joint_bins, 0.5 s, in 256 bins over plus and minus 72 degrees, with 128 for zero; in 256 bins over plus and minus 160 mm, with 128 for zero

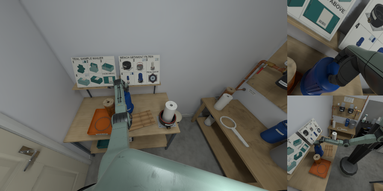R joints 62 52 46 -11 -62 19, 448 -721 309, 0 0 -100, 20 -98 0, 45, tips 19 24 148, 27 88 150, 5 89 150, -16 84 145. Torso joints 799. Base. Head -75 46. Camera 51 -77 1020, 19 -67 -72, -96 -27 0

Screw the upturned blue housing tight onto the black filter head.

128 127 139 129 118 126 67 128 129 128 128 125 127 128 126 127 128 126 128 128 128 128 128 128 128
